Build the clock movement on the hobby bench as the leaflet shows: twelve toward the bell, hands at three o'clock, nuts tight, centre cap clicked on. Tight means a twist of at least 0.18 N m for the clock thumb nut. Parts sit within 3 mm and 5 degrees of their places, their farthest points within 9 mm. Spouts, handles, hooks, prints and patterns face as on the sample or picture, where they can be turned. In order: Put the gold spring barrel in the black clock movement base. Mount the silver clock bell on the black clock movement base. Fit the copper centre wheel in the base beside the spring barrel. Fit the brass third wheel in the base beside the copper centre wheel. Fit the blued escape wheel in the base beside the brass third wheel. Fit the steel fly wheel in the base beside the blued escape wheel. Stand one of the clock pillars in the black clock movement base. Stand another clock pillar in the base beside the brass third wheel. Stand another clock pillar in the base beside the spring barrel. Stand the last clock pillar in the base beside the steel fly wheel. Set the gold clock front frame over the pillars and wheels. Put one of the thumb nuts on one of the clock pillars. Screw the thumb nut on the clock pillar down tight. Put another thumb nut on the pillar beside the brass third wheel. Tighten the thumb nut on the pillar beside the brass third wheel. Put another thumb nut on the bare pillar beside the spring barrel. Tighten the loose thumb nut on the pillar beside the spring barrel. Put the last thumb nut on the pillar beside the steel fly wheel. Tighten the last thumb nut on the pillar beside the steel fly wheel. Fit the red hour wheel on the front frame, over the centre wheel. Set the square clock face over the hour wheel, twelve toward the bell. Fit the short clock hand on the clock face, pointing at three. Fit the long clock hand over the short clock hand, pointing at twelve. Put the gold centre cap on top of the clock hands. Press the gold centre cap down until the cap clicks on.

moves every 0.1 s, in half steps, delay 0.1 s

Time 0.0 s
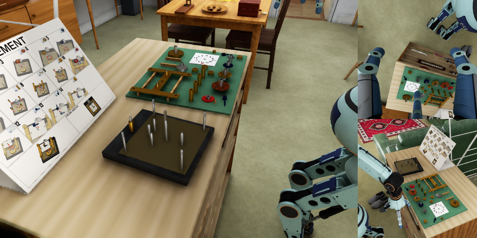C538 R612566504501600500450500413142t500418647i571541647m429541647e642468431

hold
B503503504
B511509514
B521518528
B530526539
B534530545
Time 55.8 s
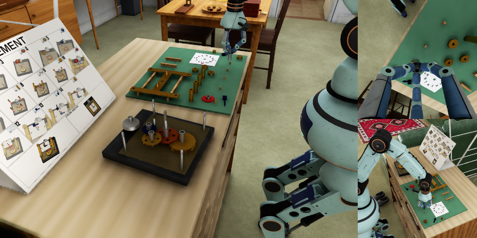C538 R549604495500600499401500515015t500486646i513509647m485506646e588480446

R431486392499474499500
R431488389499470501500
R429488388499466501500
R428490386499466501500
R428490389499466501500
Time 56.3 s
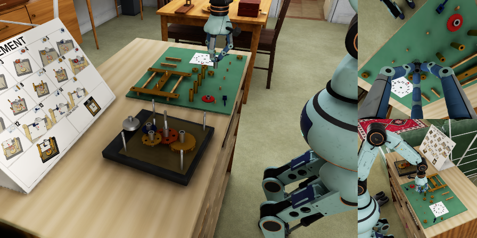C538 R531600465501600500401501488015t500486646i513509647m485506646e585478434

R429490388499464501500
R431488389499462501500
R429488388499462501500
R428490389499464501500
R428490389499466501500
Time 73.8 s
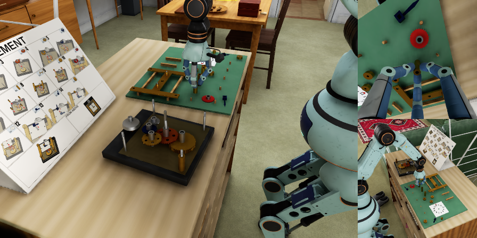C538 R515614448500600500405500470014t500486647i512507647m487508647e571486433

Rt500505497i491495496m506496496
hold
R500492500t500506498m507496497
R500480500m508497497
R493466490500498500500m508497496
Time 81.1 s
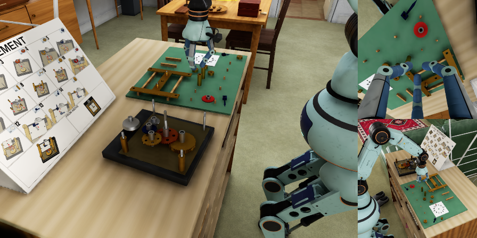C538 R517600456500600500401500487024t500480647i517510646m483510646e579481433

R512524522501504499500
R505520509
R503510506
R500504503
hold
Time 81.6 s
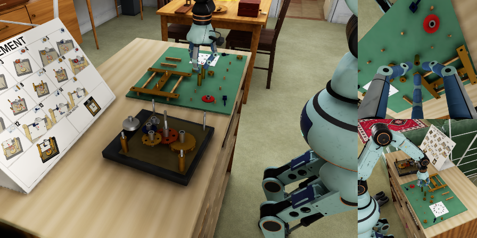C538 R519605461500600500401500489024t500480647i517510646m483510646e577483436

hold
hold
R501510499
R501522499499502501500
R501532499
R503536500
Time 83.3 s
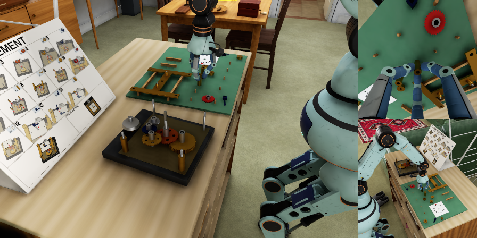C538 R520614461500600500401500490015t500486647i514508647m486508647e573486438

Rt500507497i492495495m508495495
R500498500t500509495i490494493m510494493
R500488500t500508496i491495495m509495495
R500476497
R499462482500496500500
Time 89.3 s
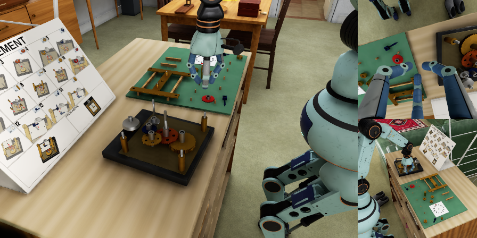C538 R520596421501600499409500459024t500480646i517510646m483510646e585476420

R507516629503542500500
R507516629501542501500
R508514630501540501500
R508514625503534500500
R507516612503528500500
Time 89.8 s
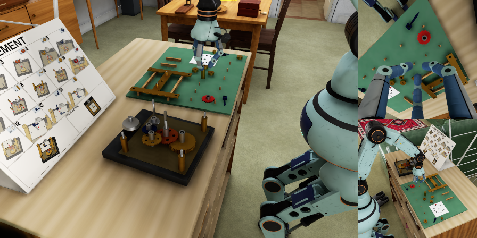C538 R523600459500600499400500499024t500480646i517510646m483510646e582479434

R503518593503520500500
R503520561503512500500
R502518531
R500514514500502500500
R500508506500502500500
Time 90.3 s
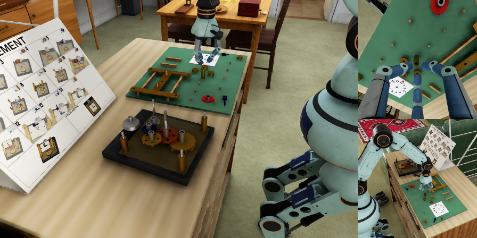C538 R524604474500600500400500509024t500480646i517510646m483510646e579483441

hold
R500500500
R500500500
hold
R500502500
R501512499
R503522500500502500500
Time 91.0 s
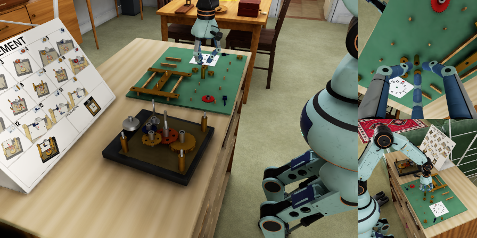C538 R524605474500600500400500510024t500480646i517510646m483510646e578483441

R501532501
R501536501
R501530499
R500520500
R500510500
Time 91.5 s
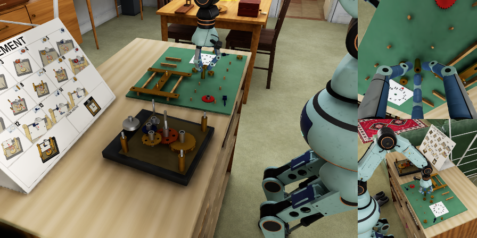C538 R524613474500600500401500511024t500480646i517510646m483510646e574487443

hold
hold
Rt500504500i496498500m503497500
hold
Rt500504500i496498500m504498500
Rt500504500i496498500m504498500
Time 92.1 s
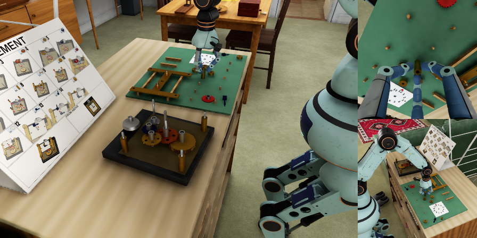C538 R524614474500600500401500511017t500484646i514508646m485508646e574487443

Rt500502499i497498499m503499499
Rt500505498i493496497m507496497
Rt500508496i490494494m510494494
hold
R500498500
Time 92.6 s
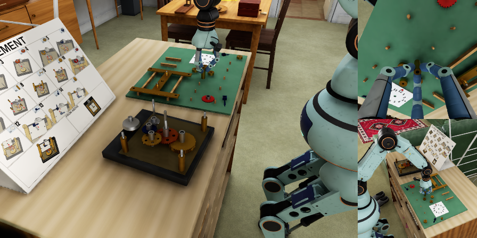C538 R524614474500600500401500511011t500487646i512507646m488506646e574487443

R500488500
R499476499
R490464487500498500500m508496496
R481456471500494500500
R466458444500486500500
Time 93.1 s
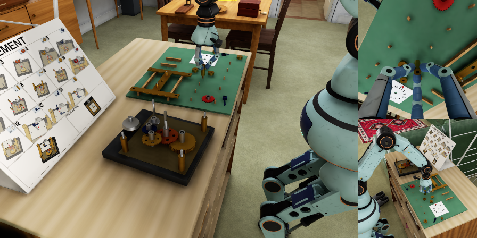C538 R523608472500600500400500510011t500487646i512507646m488506646e577484440

R452464421500480500500
R443470405500476500500
R437474399500472500500
R436474398499468499500
R436474398499468499500
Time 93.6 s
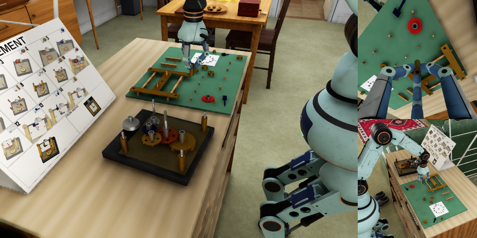C538 R509599449500600501401500488011t500487646i512507646m488506646e574483430

R437476399499468501500
R438474397499468501500
R438474397499470501500
R437476399499472501500
R443480411499478501500
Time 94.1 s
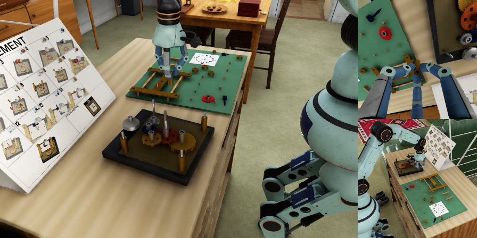C538 R491592421500600501408500460011t500487646i512507646m488506646e566488420

R454486425500484500500
R472498450500490500500
R485508473
R493508490499498501500
R497506497
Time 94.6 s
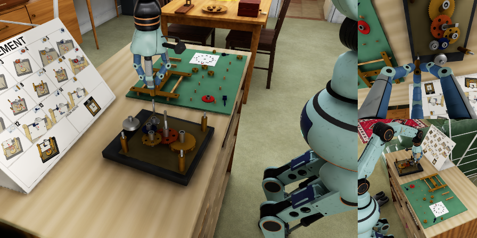C538 R483590407500600501413501450011t500487646i512507646m488506646e561492415

R499502499
hold
hold
hold
R501506501499500499500
R503512503497500497500
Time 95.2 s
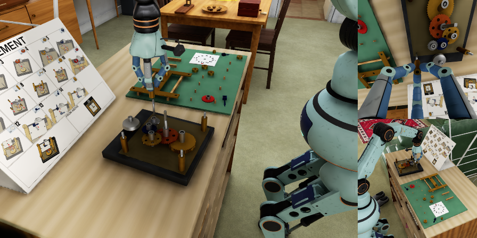C538 R482592406500600500414500450011t500487646i512507646m488506646e561493415

R503514503
R500510503
R500510500
R500512500
R500520500
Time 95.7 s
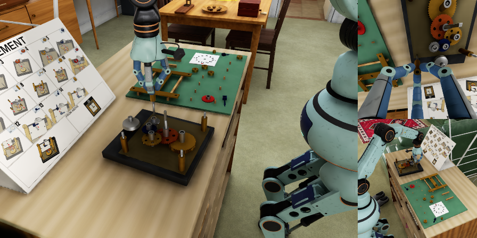C538 R482595407501600499414501450011t500487646i512507646m488506646e560494415

R500528500
R500536500
R500542500
R501542501
R500538500
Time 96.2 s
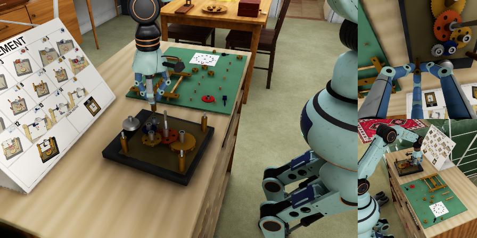C538 R483605407501600499414501450011t500487646i512507646m488506646e556498415

R500528500
R500518500
R500508500i492494495m509497496
R500502500
hold
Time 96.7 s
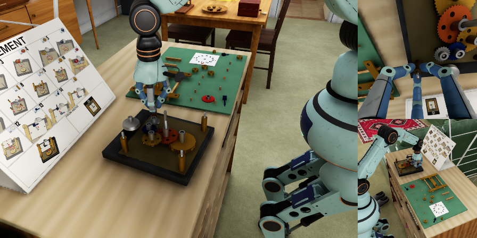C538 R483609407501600499414501450011t500487646i512506646m489507646e554500415

hold
Rt500503498i495497497m504498498
Rt500499500i499500500m500499500
Rt500498500i502501500m498501500
Rt500496500i503502500m496502500
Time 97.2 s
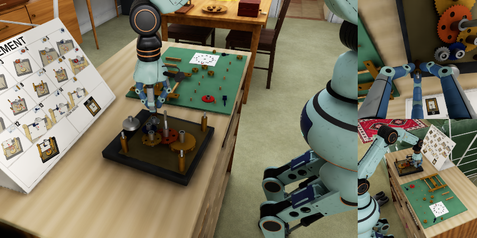C538 R483609407501600499414501450014t500485646i513507646m488507646e554500415

Rt500493500i506504500m493504500
Rt500493500i506504500
Rt500495501m495503501
Ri502502501
R500492500
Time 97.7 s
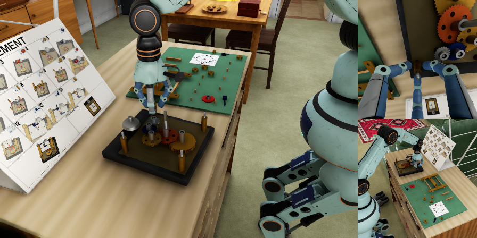C538 R483609407501600499414501450029t500477646i520511646m481511646e554500415

R500478500
R501460510500506500500
R504446527500516500500
R503450552500526500500
R505472581501536499500
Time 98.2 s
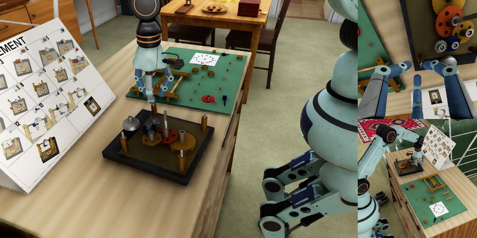C538 R483600411501600499410500457030t500477647i520512647m481511646e558496416

R507496603501546499500
R508516616500554500500
R508528622501558501500
R508534622501558501500
R508534613501552501500
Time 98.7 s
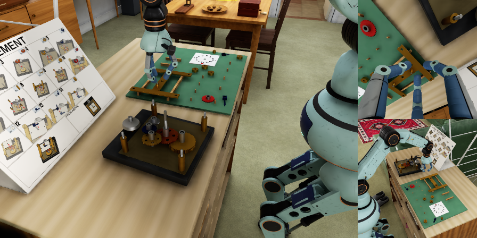C538 R485602440500600499400500502030t500477647i520512647m481511646e559495427

R507530598501540499500
R505528569501526499500
R502526540501512501500
R501518518501506501500
R503510509
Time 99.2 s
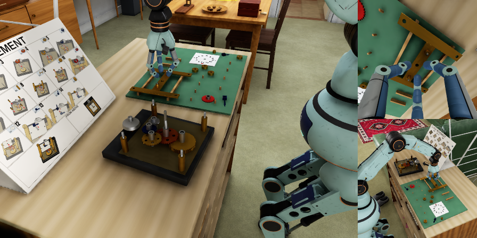C538 R486610460500600500405500530030t500477647i520512647m481511646e556501438

hold
R500502500
hold
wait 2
Ri511506500m489506500
Ri514508502m485508503
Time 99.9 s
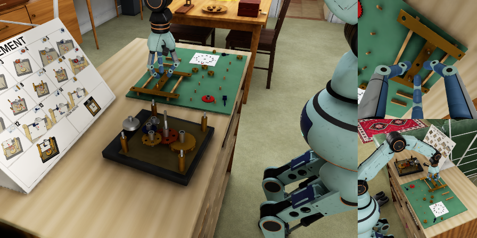C538 R486611460500600500405500530033t500477647i522513647m479512647e556501438

Ri515508502m485509502
Ri515509501m485509501
Ri514508500m487508500
Ri513507499m487507499
Ri512507498m488507498
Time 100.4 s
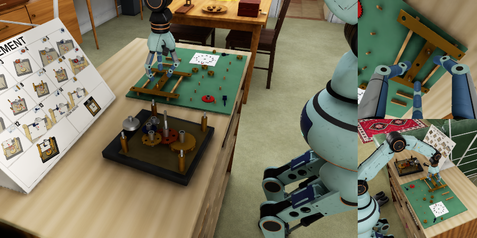C538 R486611460500600500405500530067t500477647i544525649m456525649e556501438

hold
hold
hold
hold
R501512501
R501524501
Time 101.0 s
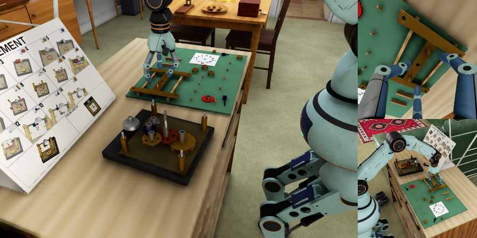C538 R486611460500600500405500530080t500477647i552530647m448530647e556502438

R500532503
R500534500
R500530500
R500520500
R500508500
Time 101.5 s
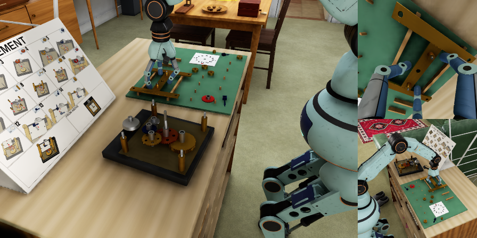C538 R487619460500600500405500530080t500477647i552530647m448530647e553505439

R500502500500502500500
hold
hold
Rt500510500i493496500m506496500
Rt500513500
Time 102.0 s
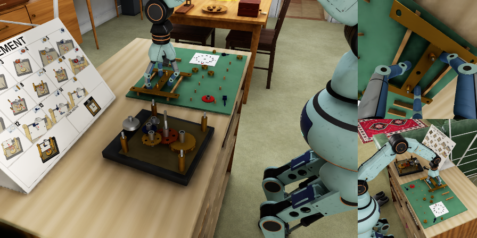C538 R487620460500600500405500531080t500477647i552530647m448530647e553506439

Rt500514499
Rt500515497
Rt500518494i498498500m503498500
Rt500521491i498496500m504496500
Rt500524486i497492499m505492499
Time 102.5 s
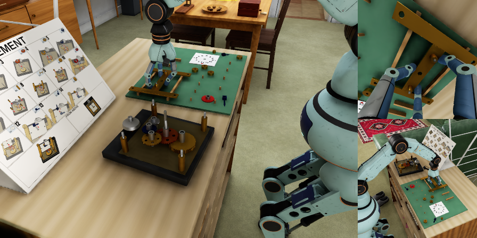C538 R487619460500600500405500531064t500491648i546531647m453530647e553506439

Rt500524484i496486499m506487499
Rt500523482i495481498m506481499
Rt500521483i492480499m509479499
hold
hold
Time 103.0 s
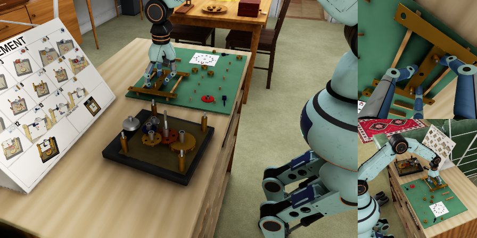C538 R486620460500600500405500531062t500493645i546531646m454531646e553506439

hold
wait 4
R501486501
R501470499
R502452484
R504438469
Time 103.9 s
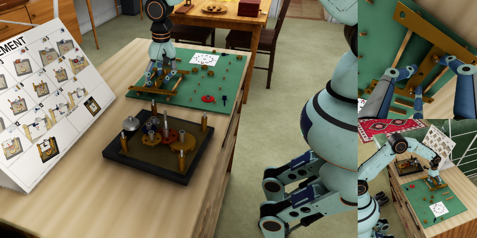C538 R487617460500600500405500531062t500493645i546530646m455531646e554504439

R507438446
R508448427500502500500
R506456414500504500500
R508462410
R509466408500502500500
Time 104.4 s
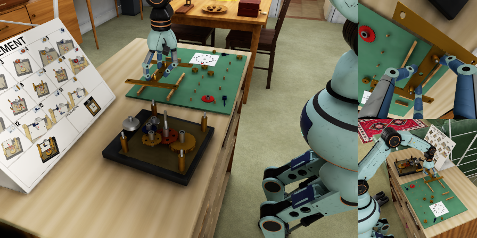C538 R488602442500600500405500533062t500493645i546531646m455531646e562493429

R509468408500504500500
R511470407499504499500
R511468407499504499500
R509468408
R509468408499504501500
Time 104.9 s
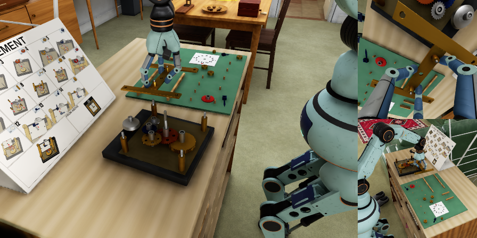C538 R491594417500600501407500536062t500493645i546531646m455531646e566488418

R509468408499504501500
R508468407
R509474405499502499500
R509480408499504499500
R508492418
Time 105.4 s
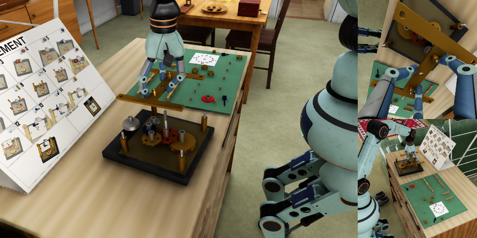C538 R493587392500600500408500538062t500493645i546530646m455531646e569486409

R507504432
R505516456
R502520479
R502516496500502500500
R501508499
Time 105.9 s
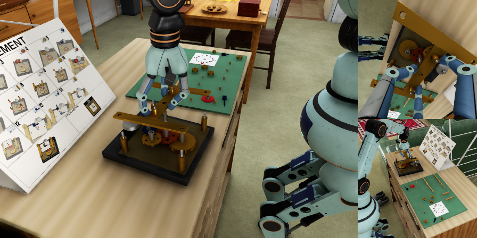C538 R495590379500600500408500539062t500493645i546531646m455531646e567488405

hold
R500498500
hold
hold
R501504501503500506500
R503510500505500511500
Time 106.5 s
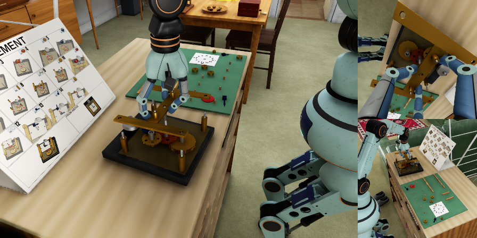C538 R495592379499600501408499540062t500493645i546531646m455531646e567488405

R501510499
R501508499501500504500
R500508500
R500508500
R501518501
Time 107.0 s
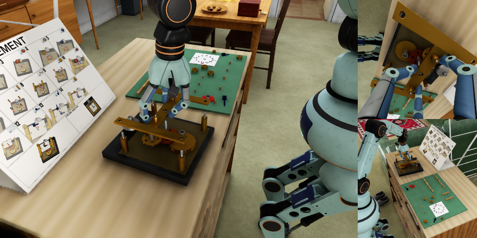C538 R495596379495600502408494540062t500493645i546530646m455531646e567488404

R501526501
R500526500
R501520499
R501516499
R500512500
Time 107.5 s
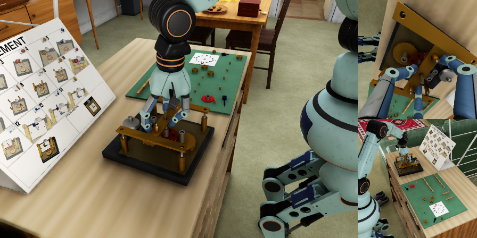C538 R495602379495600502408494540062t500493645i546530646m455531646e565491403

R500512500
R500514500
R500514500
R501512501
R501506501
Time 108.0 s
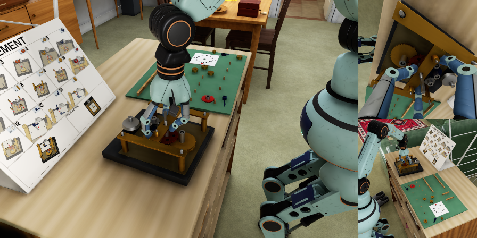C538 R495607379495600502408494540062t500493645i546530646m455531646e563492403

hold
hold
Rt500488500i505503500m495503500
Rt500491498i508505500m492505500
Rt500491497i511507499m489507499
R501502499t500494499i506504499m494504499
